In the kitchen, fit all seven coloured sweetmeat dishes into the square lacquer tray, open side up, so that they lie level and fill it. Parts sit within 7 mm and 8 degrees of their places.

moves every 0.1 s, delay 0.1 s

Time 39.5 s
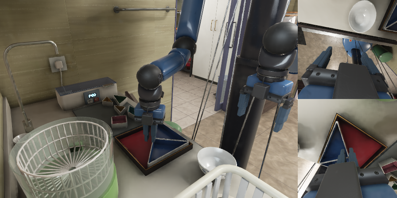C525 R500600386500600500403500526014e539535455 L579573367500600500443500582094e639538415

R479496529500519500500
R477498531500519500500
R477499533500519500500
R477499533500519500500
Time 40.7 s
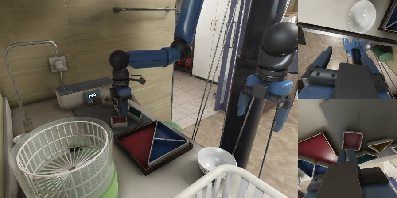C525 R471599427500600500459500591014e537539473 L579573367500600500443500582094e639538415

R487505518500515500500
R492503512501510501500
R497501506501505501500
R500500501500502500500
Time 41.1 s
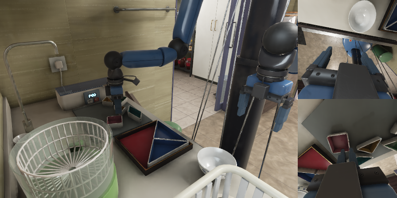C525 R465601436500600500481500598014e535539475 L579573367500600500443500582094e639538415

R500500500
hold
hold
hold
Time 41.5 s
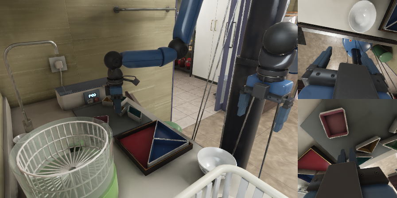C525 R465601436500600500482500598014e535539475 L579573367500600500443500582094e639538415

R494499499
R486499499
R476500499
R469500499500499500500
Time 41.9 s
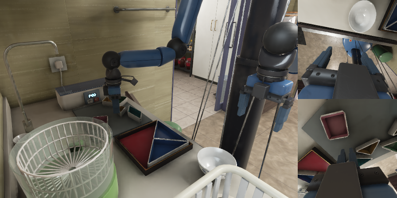C525 R462601436500600500482500598014e532538474 L580573367500600500443500582094e639538415

R467499499
R469499499
R477499500
R485499500
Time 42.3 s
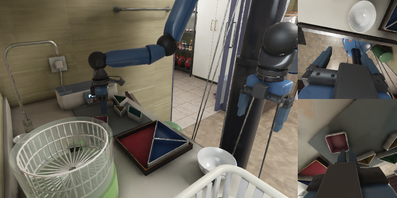C525 R448601435500600500481500598014e520533469 L579573367500600500443500582094e639538415

hold
R499499500
hold
hold
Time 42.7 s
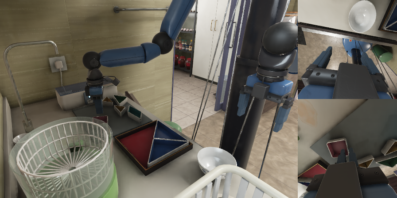C525 R444601436500600500481500598014e516531468 L579573367500600500443500582094e639538415

R499506500
R499512499
R499513499500499500500
R500512500
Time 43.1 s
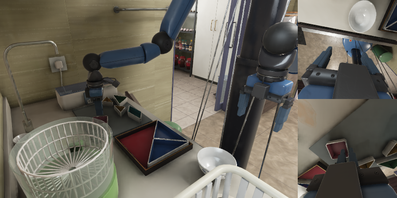C525 R444604435500600500481500598014e516531468 L579573367500600500443500582094e639538415

R500510501
R500507500
hold
hold
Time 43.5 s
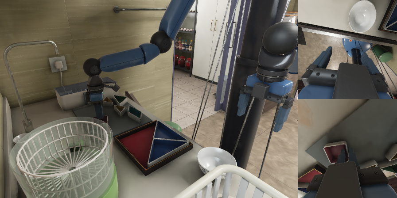C525 R444608435500600500481500598014e514530467 L579573367500600500443500582094e639538415

R500500500500500500486
hold
hold
hold
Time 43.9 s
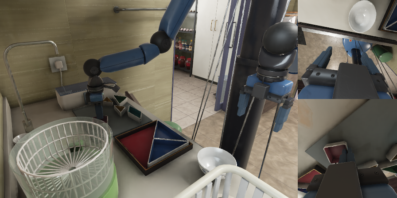C525 R444609435500600500481500598003e514530467 L579573367500600500443500582094e639538415

hold
hold
R500494500
R500487500
R500478500
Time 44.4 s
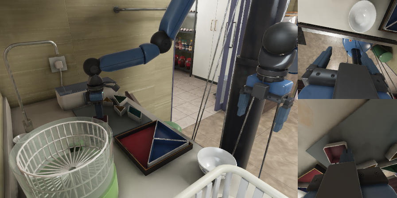C525 R444607435500600500481500598003e514530467 L579573367500600500443500582094e639538415

R502471500500501500500
R508477497500503500500
R515487494500505500500
R525494490500506500500
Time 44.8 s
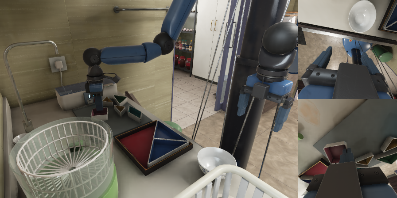C525 R446597434500600500484500599003e517532468 L579573367500600500443500582094e639538415

R533497486500507500500
R540499483500507500500
R544499481500507499500
R546500480500507499500
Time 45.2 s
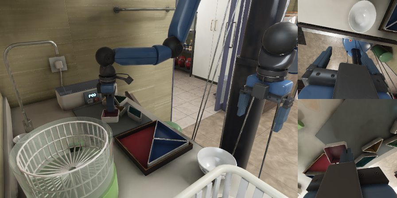C525 R461596428499600500494500600003e528536470 L579573367500600500443500582094e639538415

R546501481499507500500
R545503481499507500500
R544505481500507499500
R540506482500507499500
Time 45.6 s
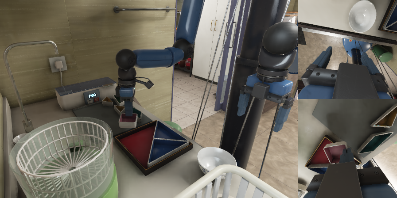C525 R482597419499600500505500600003e540540472 L579573367500600500443500582094e639538415

R534507485499507500500
R525506489499506500500
R516504493500504499500
R508502497500502499500
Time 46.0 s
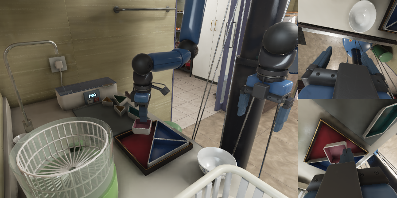C525 R495600413500600500515500599003e546541474 L580573367500600500443500582094e639538415

hold
hold
hold
R500505501
R500510501
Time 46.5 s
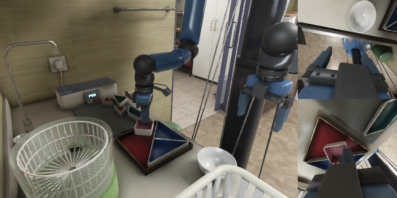C525 R496600412500600500516500599003e546541475 L579573367500600500443500582094e639538415

R501513501
R501514500
R502513500
R502510500
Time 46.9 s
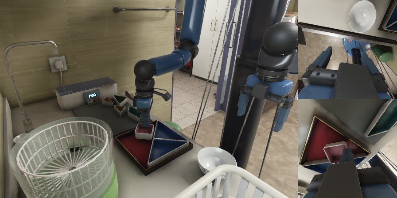C525 R496606413500600500516500599003e546541475 L579573367500600500443500582094e639538415

R502507501
R501505501500501500512
R500503500
hold
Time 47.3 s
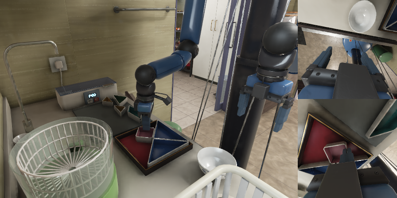C525 R497609413500600500516500599003e546541475 L579573367500600500443500582094e639538415

hold
hold
hold
R500489500
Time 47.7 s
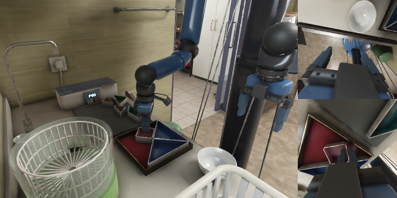C525 R497610413500600500517500599015e546541475 L579573367500600500443500582094e639538415

R500478501
R496476507500504500500
R490479514500509500500
R482485522500512500500
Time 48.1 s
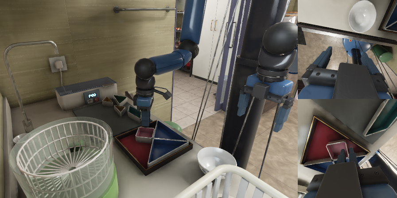C525 R496602414500600500519500598015e547541476 L579573367500600500443500582094e639538415

R476492531500513500500
R472496537500513500500
R469498541501513500500
R468498542501514500500
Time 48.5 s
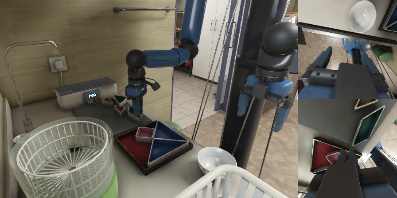C525 R487598427500600499538500593015e547541479 L579573367500600500443500582094e639538415

R468499542500514501500
R467499542500513501500
R467500542501513500500
R468501542501513500500
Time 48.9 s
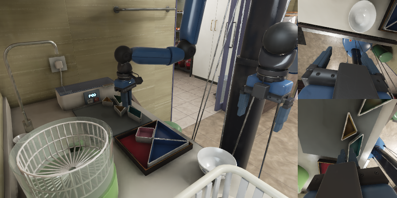C525 R473597446500600499556501583015e544541481 L579573367500600500443500582094e639538415

R467501542501513501500
R467503542501514501500
R468504541500514500500
R471505538500513500500
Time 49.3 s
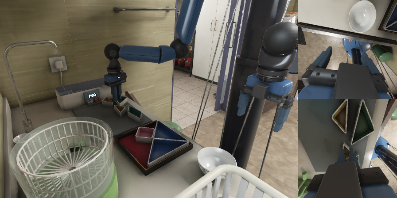C525 R458598465500600500572500569015e536540482 L579573367500600500443500582094e639538415

R475506533501513501500
R482505524501511501500
R489503514501507500500
R494501506
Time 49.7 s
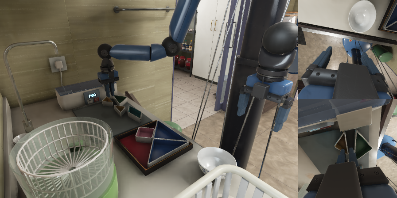C525 R448601479500600500584500554015e527538484 L579573367500600500443500582094e639538415

R499500502500501500500
hold
hold
R500506500
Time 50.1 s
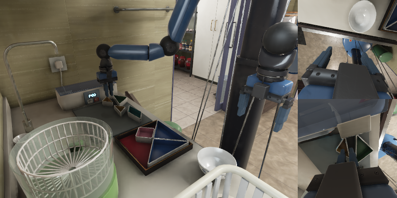C525 R446601481500600500586500552015e526537485 L579573367500600500443500582094e639538415

R500511500
R500513500
R501512500
R500510500
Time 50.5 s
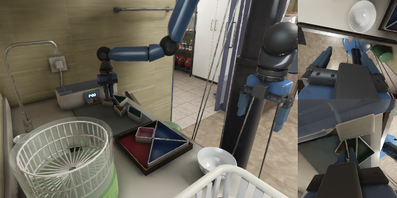C525 R446605481500600500586500552015e525537485 L579573367500600500443500582094e639538415

R500507500
hold
hold
R500500500500500500486
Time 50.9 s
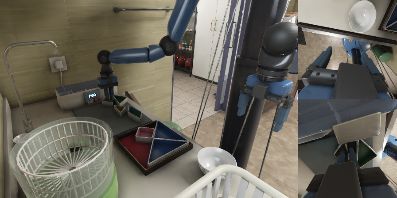C525 R447609481500600500586500552015e525537485 L579573367500600500443500582094e639538415

hold
hold
hold
hold
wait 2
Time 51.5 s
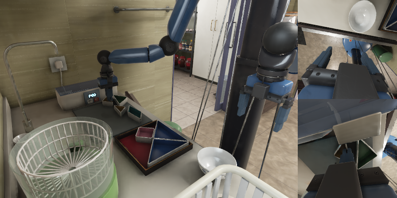C525 R446609481500600500586500552002e525537485 L579573367500600500443500582094e639538415

hold
R500494500
R500487500
R500478500
R501472499500499500500
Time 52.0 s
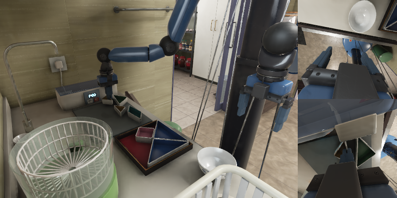C525 R446605481500600500586500552002e525537485 L579573367500600500443500582094e639538415

R504477496500494500500
R508487492500487500500
R513494486500483500500
R517497481500482500500
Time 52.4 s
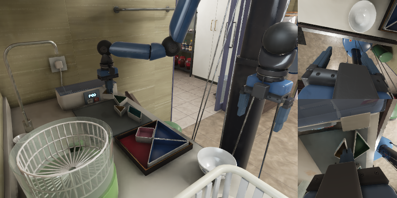C525 R449596478500600500578500563002e528538484 L579573367500600500443500582094e639538415

R521499477500482500500
R523499475500481500500
R523499475500481500500
R523500475500481499500
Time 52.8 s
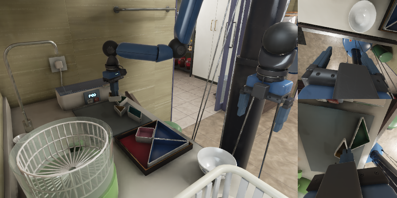C525 R458596468499600500557500582002e536540483 L579573367500600500443500582094e639538415

R523500474500481499500
R523500474499482500500
R523500475499482500500
R523499475500481500500
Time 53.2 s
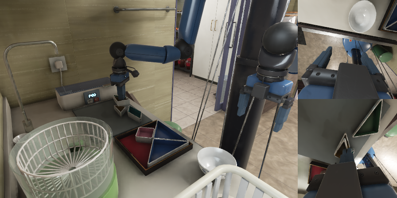C525 R468596456500600500531500595002e543541482 L579573367500600500443500582094e639538415

R524499474500481500500
R523500474500481500500
R523501475500481499500
R523500475499482499500
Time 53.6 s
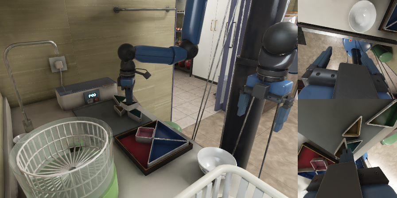C525 R478596445499600501501499600002e548542482 L579573367500600500443500582094e639538415

R523500474499482500500
R523501475500481500500
R523503475500481499500
R523505475499481499500
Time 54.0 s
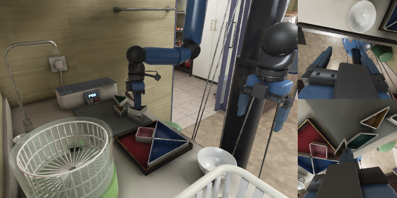C525 R489596433500600501473499596002e551542483 L579573367500600500443500582094e639538415

R520506477499481500500
R517507480500482500500
R513505485500486500500
R508504491500490500500
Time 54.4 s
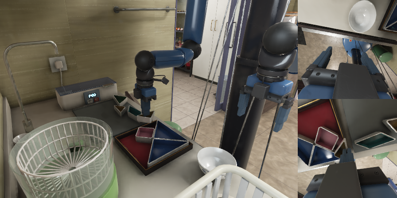C525 R497599423500600501447499585002e552542482 L579573367500600500443500582094e639538415

R504502496500494500500
R501500499
hold
hold
R501505501
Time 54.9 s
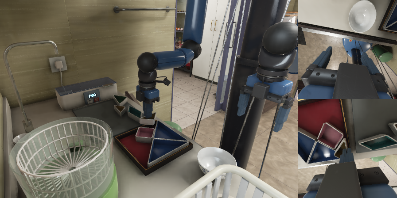C525 R499600422500600500441499581002e551542482 L579573367500600500443500582094e639538415

R501510501
R501513501
R500514500
R500513500
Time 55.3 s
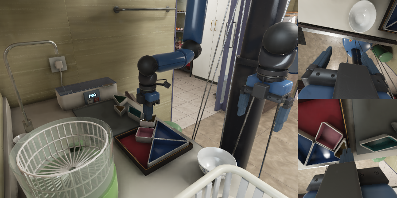C525 R499604422500600501441499581002e552542482 L579573367500600500443500582094e639538415

R500510499499500500500
R500508499
R500505500500500500512
R500502500
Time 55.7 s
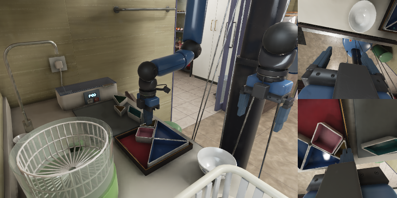C525 R499609422500600500441500581002e552542482 L579573367500600500443500582094e639538415

R500501500
hold
hold
hold
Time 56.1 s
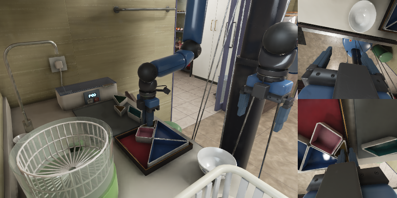C525 R499610422500600500441500581014e551542481 L579573367500600500443500582094e639538415

hold
hold
R500489500
R500478501500501500500
R497476507500506499500
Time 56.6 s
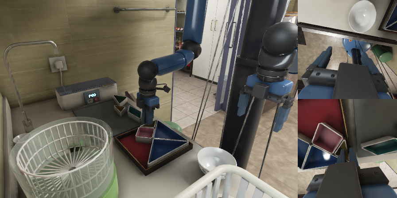C525 R499606422500600500441500581014e551542482 L579573367500600500443500582094e639538415

R493480514500510499500
R488486523500513500500
R483491531500515500500
R479495537500516500500
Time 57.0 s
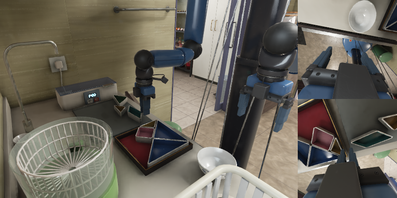C525 R495599430500600500456500590014e553542484 L579573367500600500443500582094e639538415

R478497541501515500500
R477499542501515500500
R477500542501515501500
R477500542501515501500
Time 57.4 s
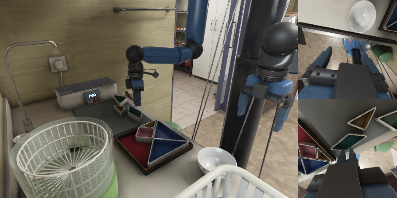C525 R485598448500600499478501598014e555542486 L579573367500600500443500582094e639538415

R477500542500515500500
R476500543500515500500
R476501543501515500500
R476503542501516501500
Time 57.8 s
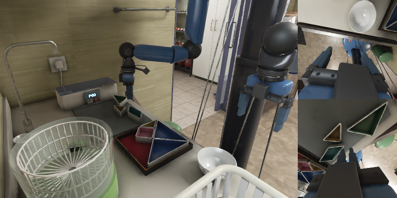C525 R475598467501600499501501600014e553542485 L579573367500600500443500582094e639538415

R477505541501516501500
R479506538501515500500
R482506533501514500500
R486505524501512500500
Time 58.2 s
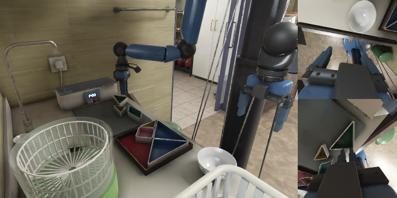C525 R466600484500600499525500597014e546542486 L579573367500600500443500582094e639538415

R492504515500509500500
R496502507
hold
R500499500501500501500
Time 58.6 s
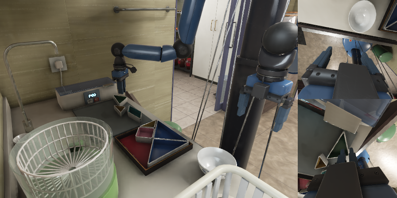C525 R462601490500600499535501594014e542541487 L579573367500600500443500582094e639538415

hold
R500500499500500500500
R500501499
R500505500
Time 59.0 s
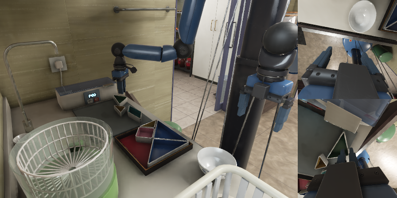C525 R463601490500600500535500594014e542541486 L579573367500600500443500582094e639538415

R500511500
R501513500
R500512500
R500510500
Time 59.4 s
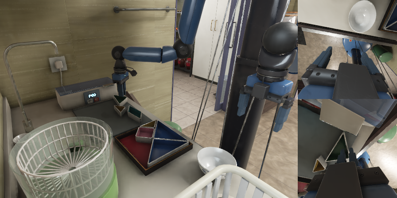C525 R463606490500600500535500594014e542541486 L579573367500600500443500582094e639538415

R500507500
hold
hold
R500500501500500500486
hold
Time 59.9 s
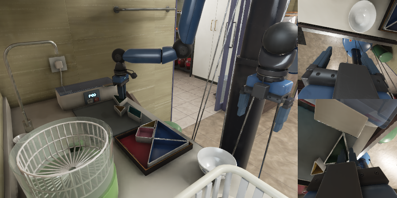C525 R463609490500600500535500594014e542541486 L579573367500600500443500582094e639538415

hold
hold
hold
hold
R500494499
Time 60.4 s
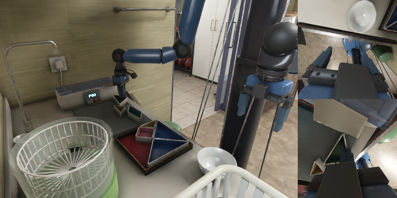C525 R463609490500600500535500594003e542541487 L579573367500600500443500582094e639538415

R500487499
R500478500
R500471500500499500500
R501477496500493500500
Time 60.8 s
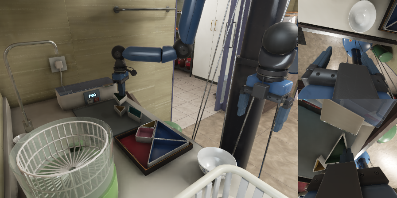C525 R463603490500600500535500594003e542541486 L579573367500600500443500582094e639538415

R502487491500487500500
R502494486500484500500
R502497481500482500500
R503498477500481500500
